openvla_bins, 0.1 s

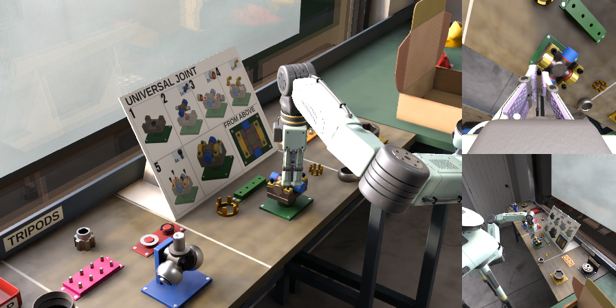R 142 54 1483, 0 87 49, 4 -49 87, 8. Base. Camera 876, 0 -87 -49

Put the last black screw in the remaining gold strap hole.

128 130 129 128 126 127 15 128 128 128
